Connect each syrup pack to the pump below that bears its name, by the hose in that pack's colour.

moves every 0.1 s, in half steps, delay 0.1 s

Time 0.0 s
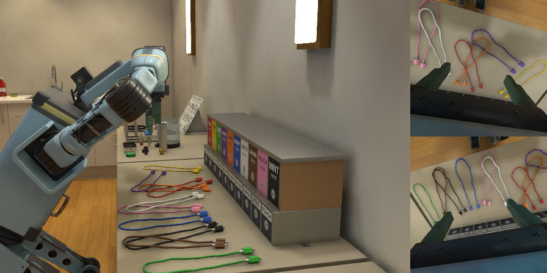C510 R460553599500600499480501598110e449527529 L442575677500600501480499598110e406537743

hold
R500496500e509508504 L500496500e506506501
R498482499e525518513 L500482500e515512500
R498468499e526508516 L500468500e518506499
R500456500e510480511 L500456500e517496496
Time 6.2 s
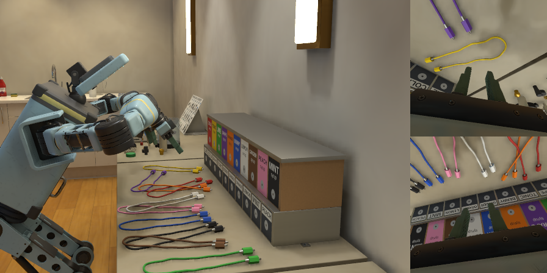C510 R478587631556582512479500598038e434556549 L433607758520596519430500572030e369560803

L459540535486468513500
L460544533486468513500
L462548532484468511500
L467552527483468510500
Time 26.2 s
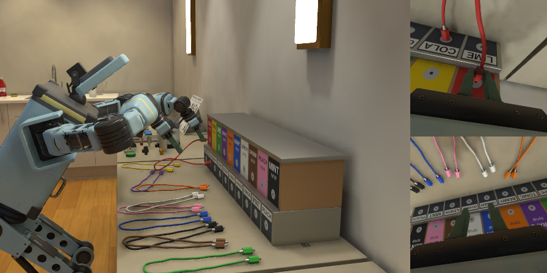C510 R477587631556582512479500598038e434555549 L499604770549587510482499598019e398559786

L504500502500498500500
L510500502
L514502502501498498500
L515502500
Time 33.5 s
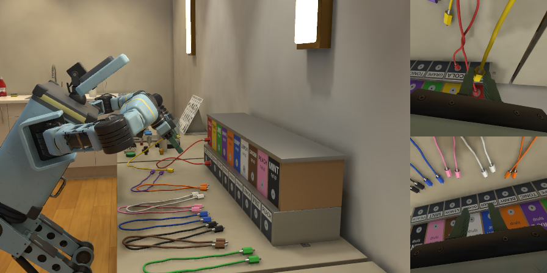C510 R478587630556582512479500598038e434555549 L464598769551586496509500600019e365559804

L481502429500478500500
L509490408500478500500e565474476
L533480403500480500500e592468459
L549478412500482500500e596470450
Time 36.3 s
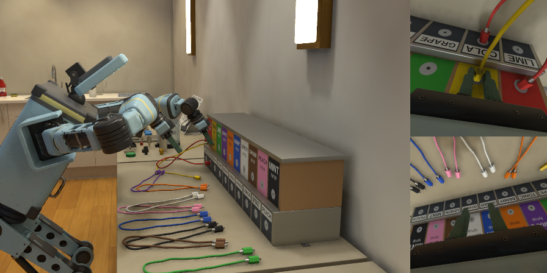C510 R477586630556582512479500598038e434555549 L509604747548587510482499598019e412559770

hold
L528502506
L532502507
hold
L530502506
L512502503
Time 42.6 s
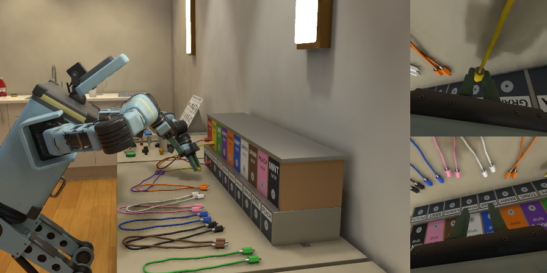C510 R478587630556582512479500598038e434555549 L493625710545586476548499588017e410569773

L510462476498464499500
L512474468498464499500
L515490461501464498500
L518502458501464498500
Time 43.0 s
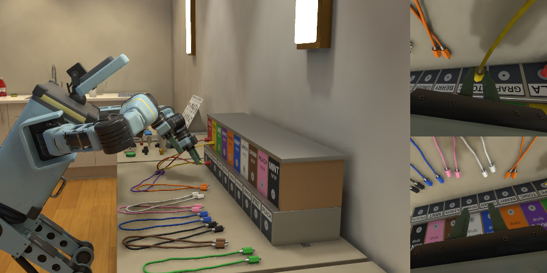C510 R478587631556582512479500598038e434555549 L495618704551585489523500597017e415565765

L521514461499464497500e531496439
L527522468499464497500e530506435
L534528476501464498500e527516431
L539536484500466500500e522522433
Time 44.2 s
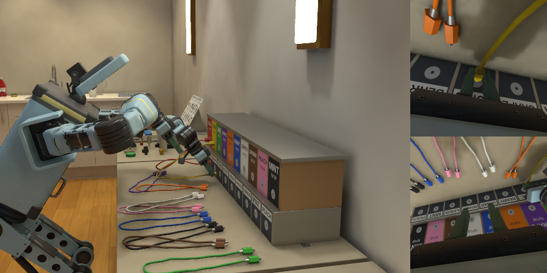C510 R478587630556582512479500598038e434555549 L510629696554584510482500598017e424572741

L514500504
L514500502499500502500
L516500503
L522500505
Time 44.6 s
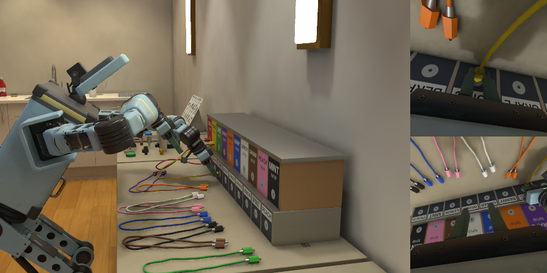C510 R478587630556582512479500598038e434555549 L513629696552585510482499598017e425572739

L532500507
L534502508
L532502507
hold
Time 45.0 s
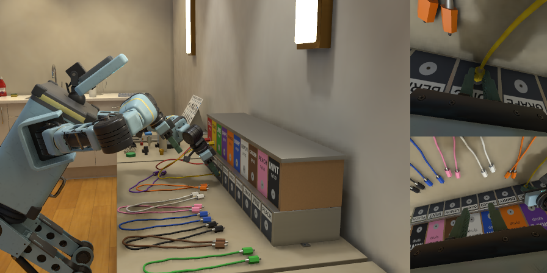C510 R477586631556582512479500598038e434555549 L515628697549586510481499598017e425573735

hold
L530502506
L532502507
hold
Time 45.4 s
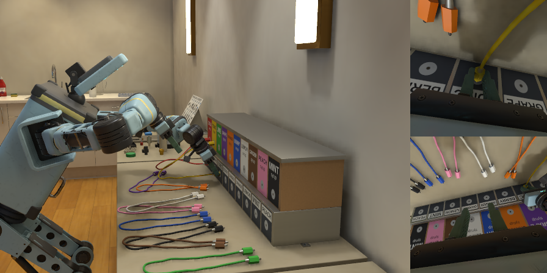C510 R477586631556582512479500598038e434555549 L515628697549586511481499598017e425573735

L530502506
L514500502
L498500499
L494500498
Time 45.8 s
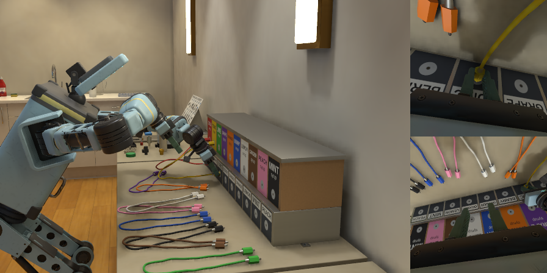C510 R477587630556582512479500598038e434555549 L515628697550586510481499598017e425573736

hold
hold
hold
L494500498500500500521
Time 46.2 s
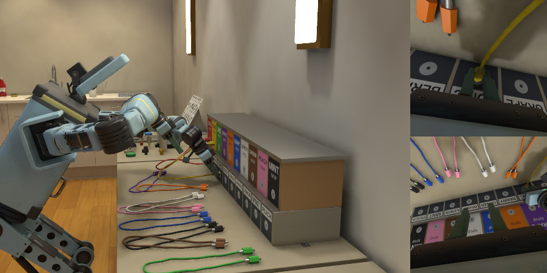C510 R478587630556582512479500598038e434555549 L515629697552585510482499598017e425573738

hold
hold
hold
L502500501
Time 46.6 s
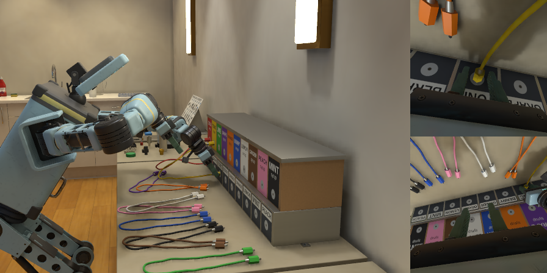C510 R478587630556582512479500598038e434555549 L514629697552585510482499598038e425573738

hold
hold
hold
L486478498500498500500e500480511
L469452495499492502500e498466519
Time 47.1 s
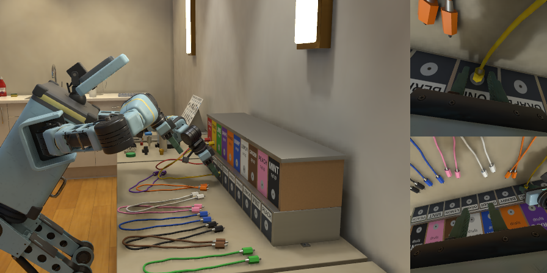C510 R478587630556582512479500598038e434555549 L514628697552585510482499598038e425571739

L453436504498480504500e496456524
L439434511498470506500e492454529
L433436524497466507500e490458533
L429444535496464509500e486460538
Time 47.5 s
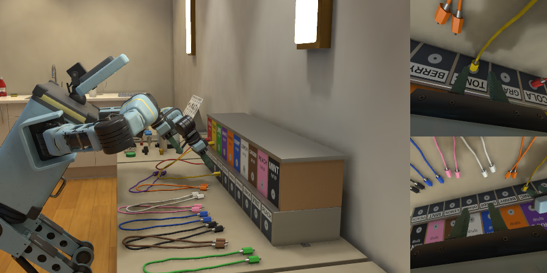C510 R478587630556582512479500598038e434555549 L502615698547586517466500594038e423562746

L427452543496462509500
L426458546497462507500
L425468548497462507500
L424472550497462507500
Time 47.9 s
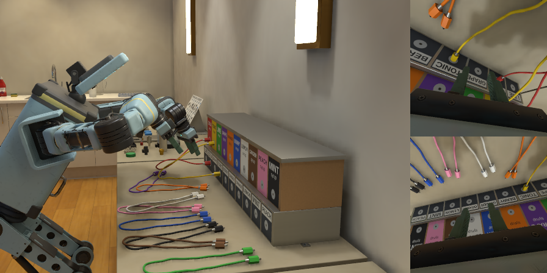C510 R478587630556582512479500598038e434554549 L486605707536589526441500581038e419556756

Re500502500 L421482553494462508500e473486552
L418494554494462508500e469494556
L419508552495464507500e467502557
L421518551493464506500e463496556
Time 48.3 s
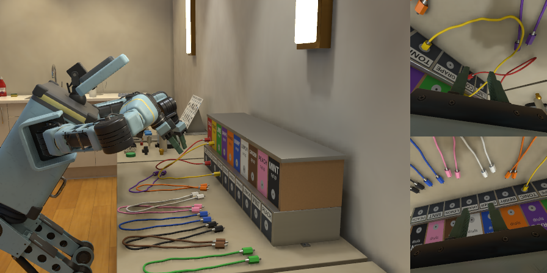C510 R478587630556582512479500598038e434554549 L469601719524592531421500561038e413554768

L422532554494466504500e458494556
L426542551496470505500e459506554
L443548541497482503500e468522543
L464548528e476522531
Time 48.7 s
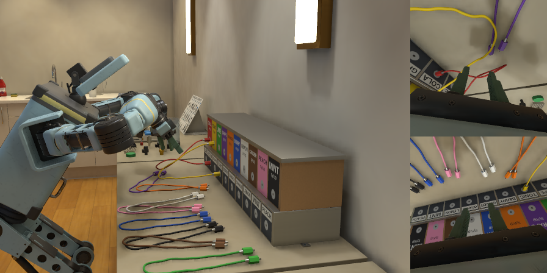C510 R478587630556582512479500598038e434554549 L453609730515594532409500541038e404556779

L483532514
hold
hold
hold
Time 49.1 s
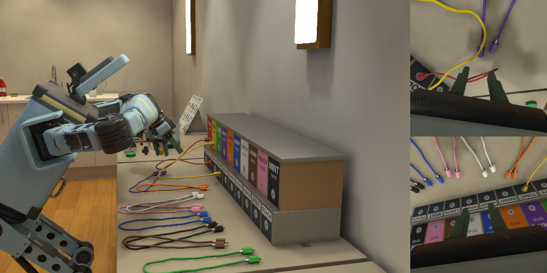C510 R478587630556582512479500598038e434555549 L449614732514594532409500541038e402557781

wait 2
L482506497505502498500
L466516494511502496500
L461536494514502493500
L465552496517504492500
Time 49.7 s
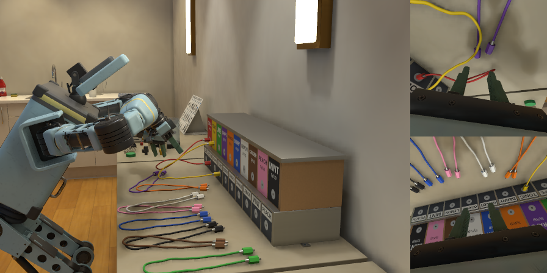C510 R478587630556582512479500598038e434555549 L445617732517592536409500542038e403559781

L477554497516504494500
L493544497511504494500
L498526499
hold
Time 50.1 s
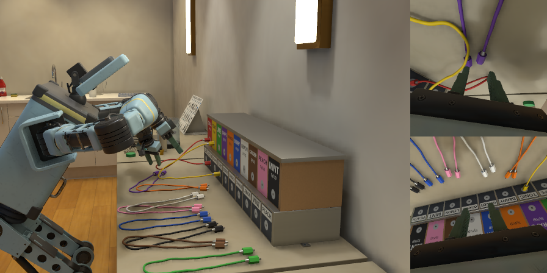C510 R478587630556582512479500598038e434555549 L441627731522587544410500544038e406563779

hold
hold
L501510503502500501490
L501524503e504506495
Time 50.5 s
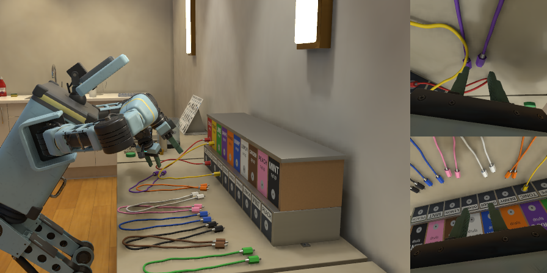C510 R478587630556582512479500598038e434555549 L441628731522587545410500544037e406564779

L501534503e504512495
L501538503e503516497
L499536502e503516497
L500526500500500500472e501518498
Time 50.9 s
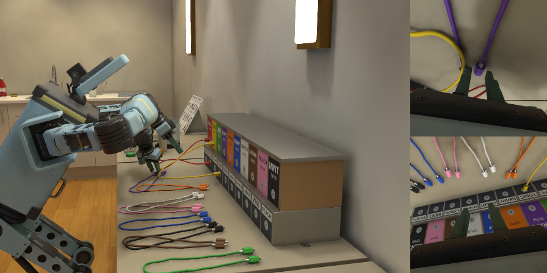C510 R478587630556582512479500598038e434555549 L441636732522586545410500544028e407567778

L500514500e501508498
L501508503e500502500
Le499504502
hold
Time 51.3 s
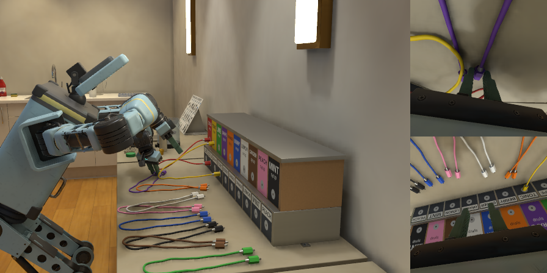C510 R477587630556582512479500598038e434555549 L441637732522586546410499544019e407568778

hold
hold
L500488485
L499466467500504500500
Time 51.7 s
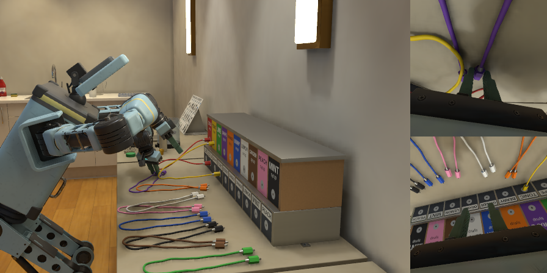C510 R478587631556582512479500598038e434555549 L441636731522586545410499544019e407568777

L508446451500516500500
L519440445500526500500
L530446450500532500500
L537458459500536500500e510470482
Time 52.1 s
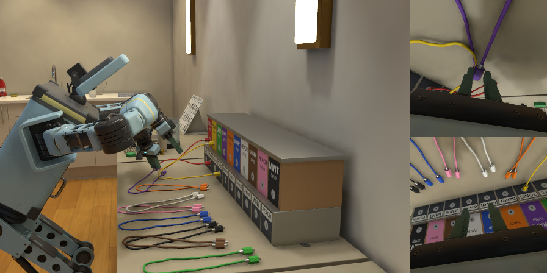C510 R478587630556582512479500598038e434555549 L445624720530586541419499559017e411562771

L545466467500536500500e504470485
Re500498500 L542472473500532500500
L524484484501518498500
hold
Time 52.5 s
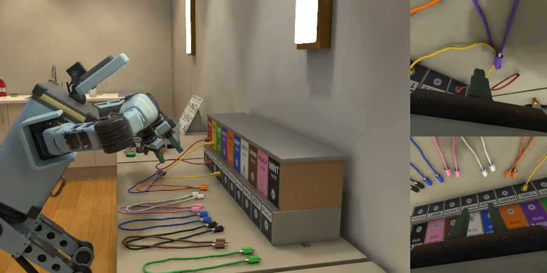C510 R477587630556582512479500598038e434555549 L452619714537586534434499575000e412558769

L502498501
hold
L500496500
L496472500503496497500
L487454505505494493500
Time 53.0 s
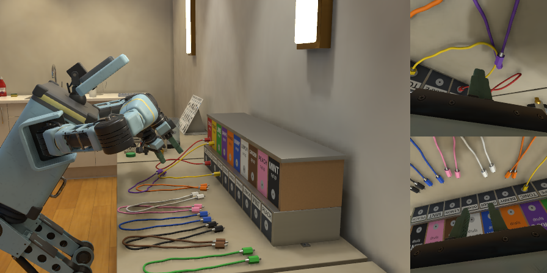C510 R478587630556582512479500598038e434555549 L452618714538586535434499575000e412556769

L462466518508490491500e489460504
L440494533509488489538e485460504
L449538528511486490500e502496494
Re500498500 L471574516511486490500e522538479
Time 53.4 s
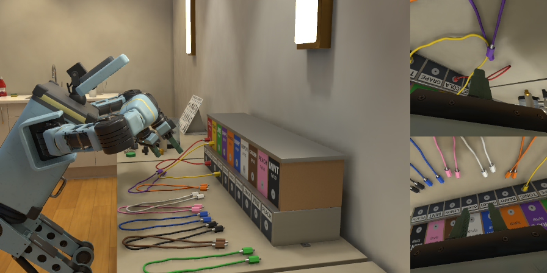C510 R477587630556582512479500598038e434555549 L443613719542580543428500570008e411551769

L491580505510488491500e529546469
L497564501507492494500e522540475
L498534499503496497500
hold
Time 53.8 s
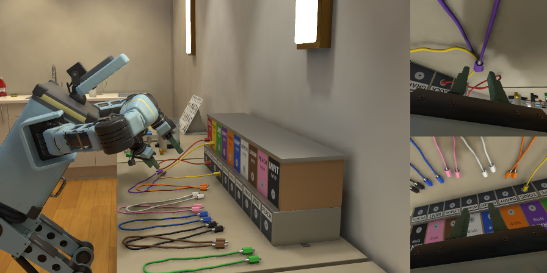C510 R478587630556582512479500598038e434555549 L441628720542575551423500564038e416559764

L500500500
L500500500500500500500
L500502500500500500479
L501510498496500505500
L500522496490500509500
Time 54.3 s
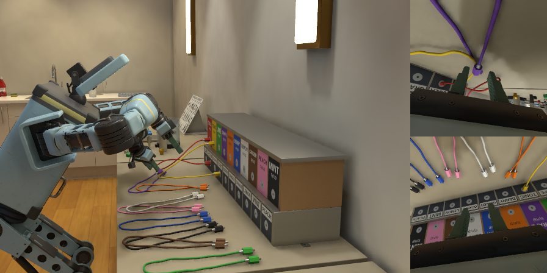C510 R478587630556582512479500598038e434555549 L441629720543574551423500564038e416559764

L500532496486502512500
L501536498484502513500
L500532500486502513500
L500526500489502510500
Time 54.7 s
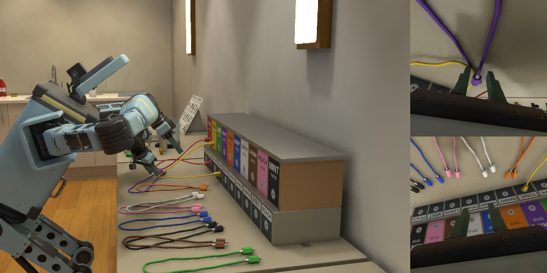C510 R478587630556582512479500598038e434555549 L441636720535583543423499564018e413564769

L500514500493500506500
hold
L498506499499500502483
hold
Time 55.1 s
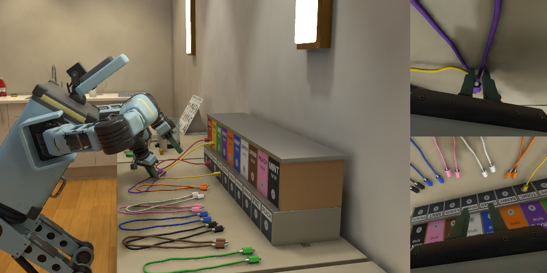C510 R477587630556582512479500598038e434555549 L441638720533586539424500565017e412565770

hold
hold
L495504502
L481504505
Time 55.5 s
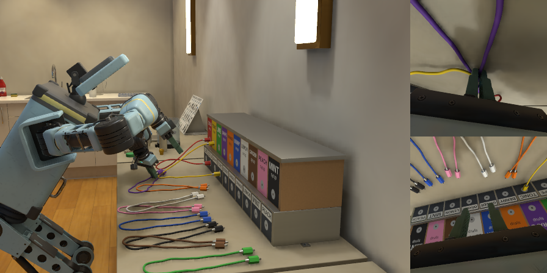C510 R478587630556582512479500598038e434555549 L441638719533586539424500565005e412565770

L466502509e493496512
L461500509e493494512
L464498508500500500527e493496512
L477498503
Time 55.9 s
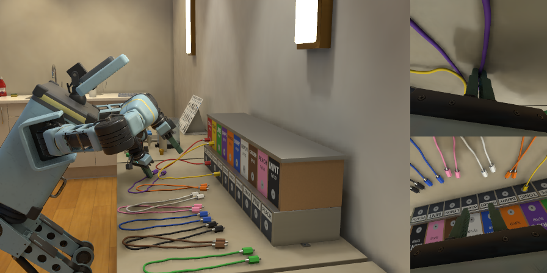C510 R478587630556582512479500598038e434555549 L433638721532586539424500565008e411565772

hold
hold
hold
hold
L502500510500492500500
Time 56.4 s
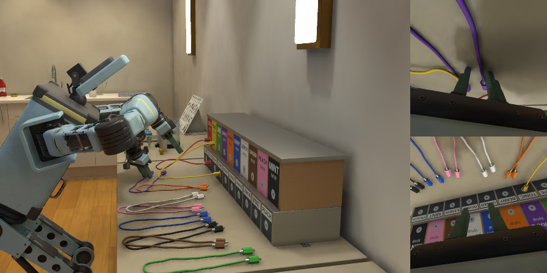C510 R478587630556582512479500598038e434555549 L432638721532586539424499565032e411565773

L503500519500482500500
L504500526503474499500
L504500530503470499500
L504500532503468499500
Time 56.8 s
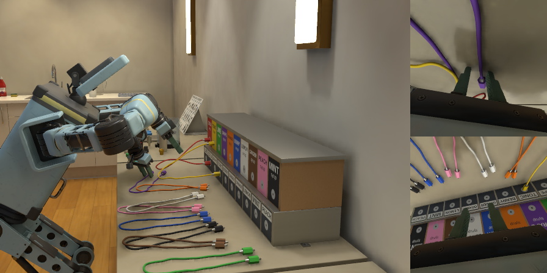C510 R478587631556582512479500598038e434555549 L433638725526586544415499553032e410566774

L505500533503468499500
L506500527501472498500e494496508
L505500519500478500500
L502500512
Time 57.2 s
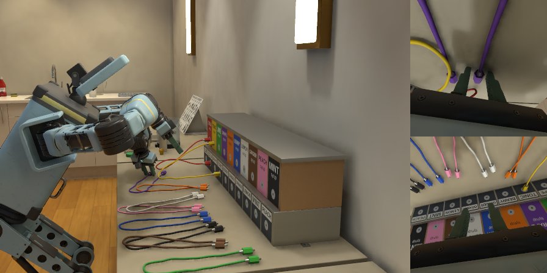C510 R478587631556582512479500598038e434555549 L434638731518585549406500534032e409566776

hold
hold
L501500498500500500468
hold
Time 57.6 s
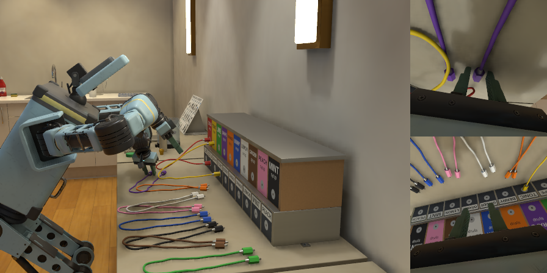C510 R478587630556582512479500598038e434555549 L434638733515585550405499530029e408566776

hold
hold
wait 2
L500474500
L502446501500502500500
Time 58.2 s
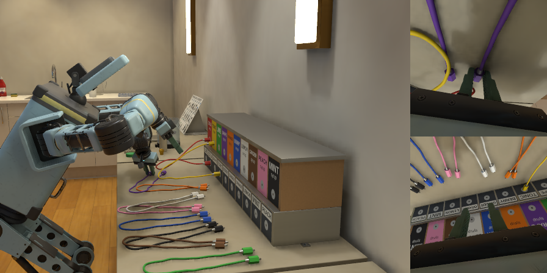C510 R478587630556582512479500598038e434555549 L434637733515585550405499530019e408565776

L512424498501510498500
Re500498500 L525414493500518500500e490430498
L544416489500526500500e491416490
L561426485500532500500e494440489
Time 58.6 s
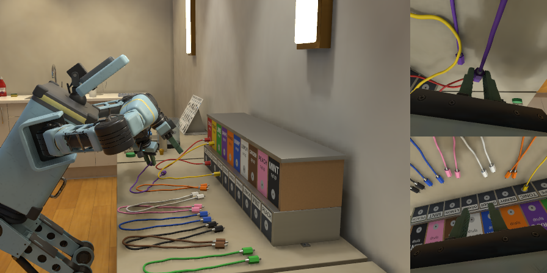C510 R478587631556582512479500598038e434555549 L437623732519585549407499537019e406556777

L573442481500536500500e498466488
L582452481500536500500e504478485
L587458481501536498500e507484483
L589460480501536498500e511488481
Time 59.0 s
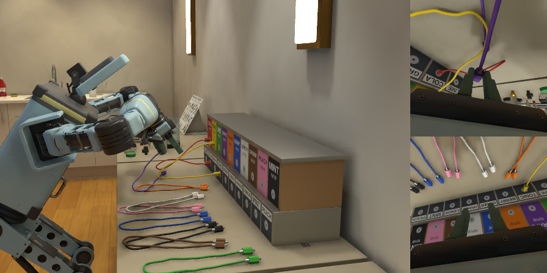C510 R478587630556582512479500598038e434555549 L453609728530585543419499559019e406547774

L588462477500536500500e514502482
L588464477498534499500
L589470480499534497500
L589482480501536498500
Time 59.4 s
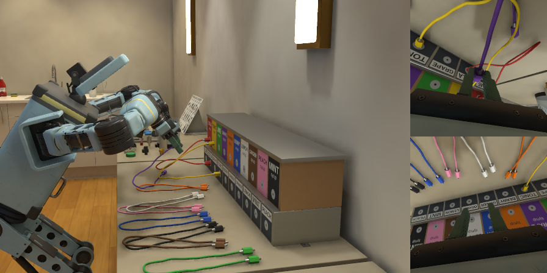C510 R478587630556582512479500598038e434555549 L475600723542585532440499580019e410546769

L578518481500536500500
L564554484500536500500e515534491
L543580490501536498500e510544502
L530592496499534497500e502548512
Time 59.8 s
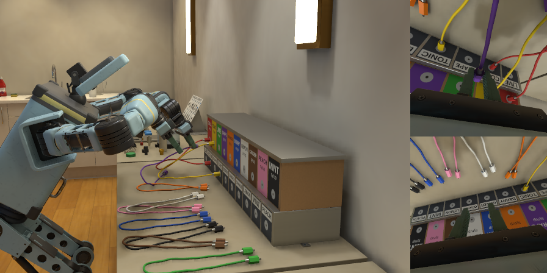C510 R478587630556582512479500598038e434555549 L491606719549585520464499593019e413553766

L533594503498528499500
L544586508500520500500
L549566508500512500500
L542546509
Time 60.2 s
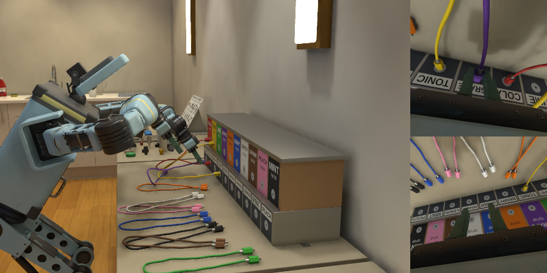C510 R478587631556582512479500598038e434555549 L499625719551585510482499598019e416564764

L524522506
hold
L500500500
hold
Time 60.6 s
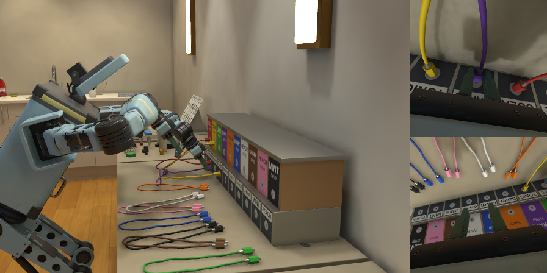C510 R478587630556582512479500598038e434555549 L504629720552585509483500599019e417566763

hold
L502500501
L508500501
L512500503
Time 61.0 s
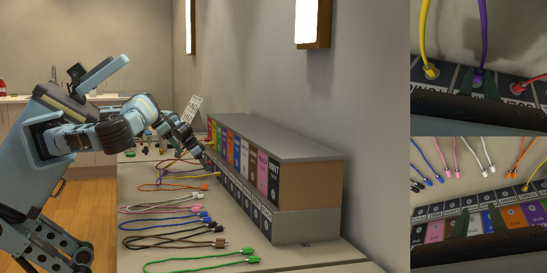C510 R478587630556582512479500598038e434555549 L504629720552585510483500598019e417566763

L512500503
L516500503
L520500504
L524500506
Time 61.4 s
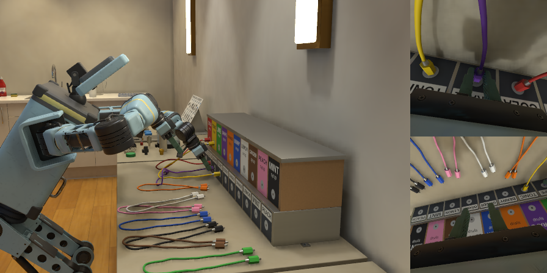C510 R478587630556582512479500598038e434555549 L507629721551585509483500599019e418567761

L530500506
L530500506
hold
hold
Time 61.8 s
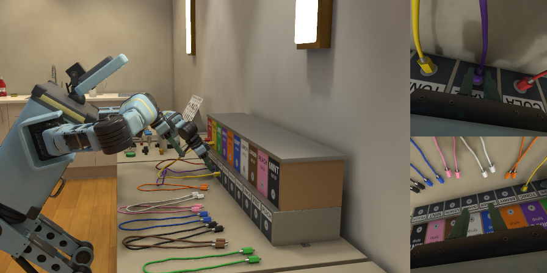C510 R477587631556582512479500598038e434555549 L509629721550586510482499598019e419568758

L525502507
L530502506
hold
L527502507501500494500
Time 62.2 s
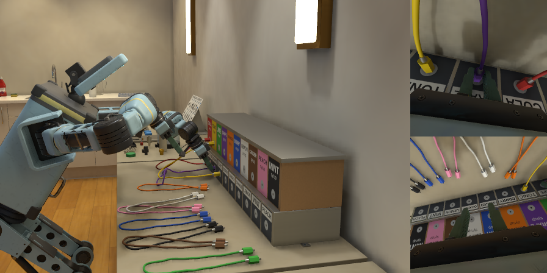C510 R477586630556582512479500598038e434555549 L509629721549586510482499598019e419568758

L510500502e498492506
L494500499e493488517
L490500498
hold
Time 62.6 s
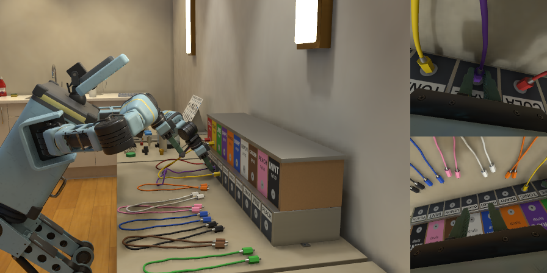C510 R478587630556582512479500598038e434555549 L509629721551585510482499598019e418566760

hold
hold
L491498496500500500519
hold
